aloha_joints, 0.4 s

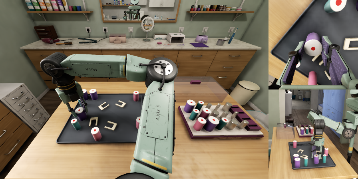R joints 20 111 -81 108 -67 92 44, 581 278 64, 0 0 -100, 73 -69 0, 38. Torso joints 592. Base. Camera 242 1 473, 78 1 -63, 1 -100 0
[0.349, 1.937, -1.409, 1.889, -1.169, 1.602, 0.765, 0.32, 0.592, 0.000, 0.000, 0.000]

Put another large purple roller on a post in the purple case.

[0.354, 2.002, -1.326, 1.814, -1.087, 1.685, 0.731, 0.24, 0.592, 0.000, 0.000, 0.000]
